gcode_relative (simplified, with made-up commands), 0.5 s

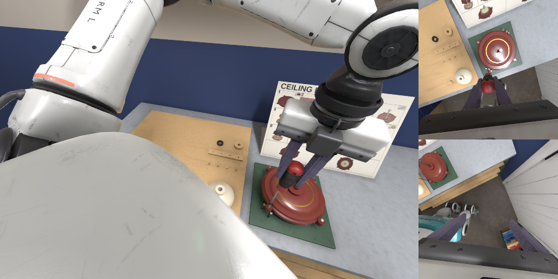R 271 -380 430, 0 0 -100, 0 -100 0, 128. L 376 81 226, 0 0 -100, 35 -93 0, 31. Base. Head 49 46. Camera 121 61 527, 46 53 -72, 76 -65 0

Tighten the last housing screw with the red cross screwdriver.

T2 G91 G1 X-0.4 Y-0.4 Z-0.4 A0.3 B0.1 C-55.8 S0.0
